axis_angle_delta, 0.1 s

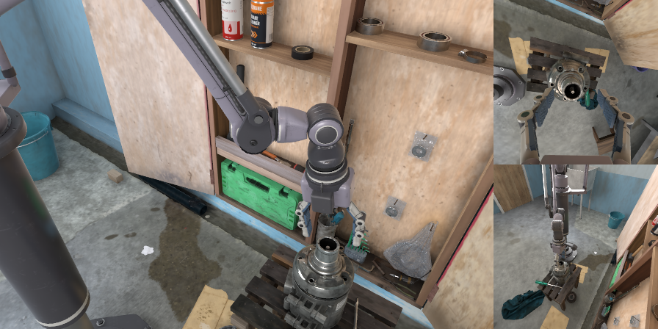R 574 -89 686, 18 -3 -98, 85 -50 17, 78. Camera 364 -499 1197, 10 77 -63, 99 -14 0

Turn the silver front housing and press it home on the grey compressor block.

position: -0.1 -0.1 -1.4; rotation: 0.14 0.99 0.00 7.8; gripper: 7.2
